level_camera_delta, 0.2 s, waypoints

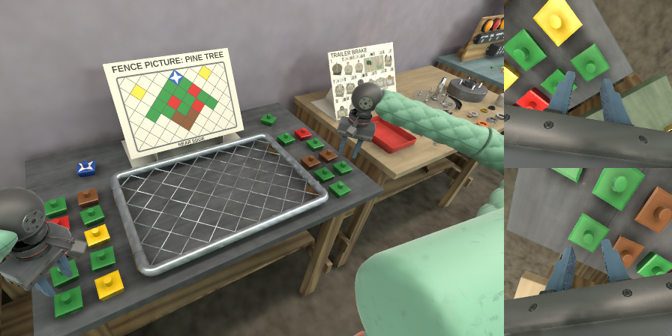R 374 622 832, 0 100 0, -95 0 31, 36. L -356 610 323, 0 100 0, -33 0 -94, 36. Base. Camera 710, 5 65 76, 100 -7 0

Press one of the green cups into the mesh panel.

R500500500500500500500 L498515498500497500500 B500500500
